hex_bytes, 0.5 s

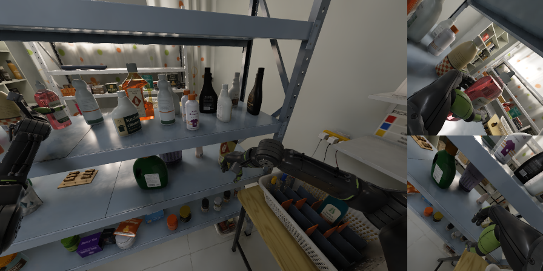R 110 418 404, -4 100 8, -51 -9 85, 47, tips 15 16 124, 24 78 125, 6 78 125, -10 41 65, -22 39 60. L -663 188 574, -6 0 100, 100 1 6, 70, tips 15 -4 124, 21 -90 126, 4 -90 125, -12 -90 122, -28 -92 108. Base. Head -7 30. Camera 1436, 0 50 87, 100 0 0

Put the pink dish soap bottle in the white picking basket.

80080080080080080082F8008008008008008008008008008008008008008008007FF7FC7FD8008008005DB7FE7BC80080183680080083D80080183A7FF80185780D800800800800800
